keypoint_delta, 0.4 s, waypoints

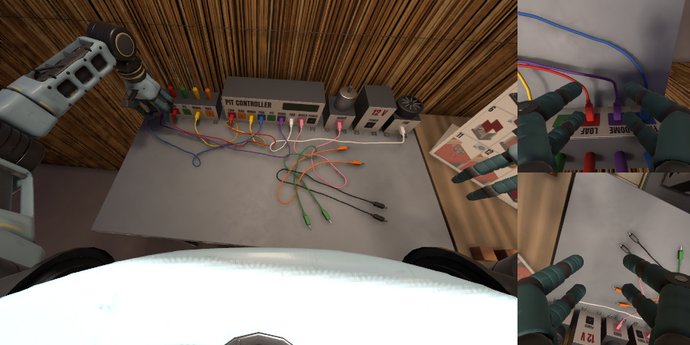R 421 329 145, 0 100 0, -95 0 -30, 40, tips 18 -28 131, 19 28 131, -19 28 131, -19 -29 131. L -326 465 454, -1 100 2, -99 -1 14, 41, tips 18 28 131, 19 -30 130, -19 -29 131, -19 30 131. Base. Head 0 63. Camera 543, 0 89 45, 100 0 0

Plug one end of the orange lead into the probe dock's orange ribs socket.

R500500500505500501496500498i500500500m500500500r500499500 L649491424514501518490500477t500500500i500501500m500501500r500498500 B500500500
